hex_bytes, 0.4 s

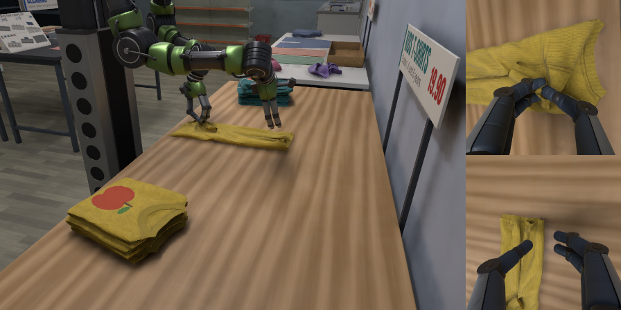R 134 386 1014, 27 95 12, -12 16 -98, 32, tips 0 -26 145, 12 24 146, -12 24 146. L -118 464 1211, 20 90 -38, -82 37 45, 0, tips 0 5 140, 12 -5 144, -12 -5 144. Base. Camera 504, 0 45 89, 100 0 0

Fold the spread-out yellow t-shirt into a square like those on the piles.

81E67A9E665771D8A0D8380083D7F98007CC7F98007D97F9800800800800800800FFF800800800800800800800800800800800800
